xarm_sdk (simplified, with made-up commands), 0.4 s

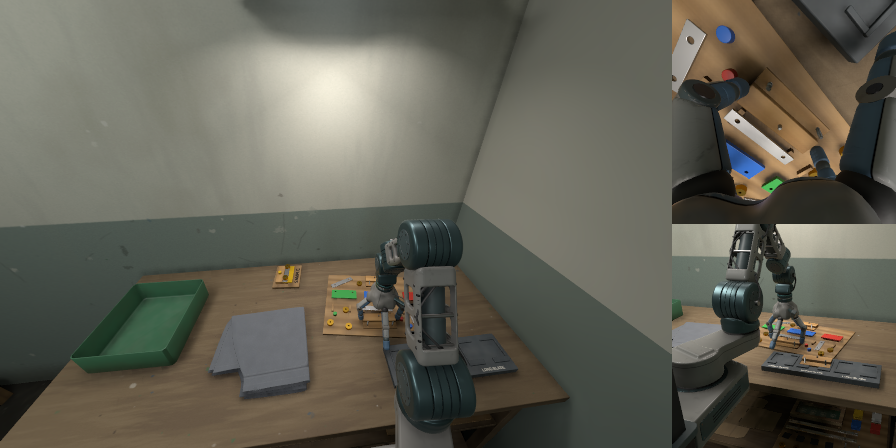R 545 -75 37, 0 0 -100, 11 99 0, 117, tips 0 -67 157, 124 0 138, 0 68 157, -124 0 138. Base. Camera 29 152 773, 85 -10 -52, -12 -99 0
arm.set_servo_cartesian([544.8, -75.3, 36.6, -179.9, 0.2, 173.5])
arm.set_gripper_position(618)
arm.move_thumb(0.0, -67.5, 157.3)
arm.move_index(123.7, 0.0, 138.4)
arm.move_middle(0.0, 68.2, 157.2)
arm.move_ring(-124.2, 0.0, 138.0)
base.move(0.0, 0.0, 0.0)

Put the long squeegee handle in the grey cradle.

arm.set_servo_cartesian([544.8, -76.1, 36.0, -180.0, 0.2, 173.6])
arm.set_gripper_position(506)
arm.move_thumb(0.0, -57.8, 157.2)
arm.move_index(118.7, 0.0, 143.2)
arm.move_middle(0.0, 54.3, 157.1)
arm.move_ring(-116.8, 0.0, 144.1)
